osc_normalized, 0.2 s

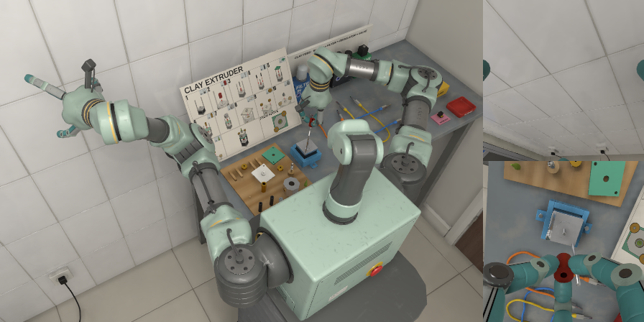R 460 -336 189, 0 0 -100, 96 -29 0, 12, tips 0 -14 146, 12 7 145, -13 7 146. L 571 354 543, 91 24 -35, 25 -97 -2, 142, tips 0 82 147, 71 -41 147, -71 -41 147. Base. Camera -253 419 1236, 52 -35 -78, -54 -84 1

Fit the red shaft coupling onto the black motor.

[0.003, 0.000, -0.233, 0.000, 0.000, 0.000, 1.00, 0.000, 0.000, 0.000, 0.000, 0.000, 0.000, 0.000, 0.000, 0.000, 0.000, 0.000, 0.000, 0.000, 0.000, 0.000, -1.00, 0.000, 0.000, 0.000, 0.000, 0.000, 0.000, 0.000, 0.000, 0.000, 0.000, 0.000, 0.000]
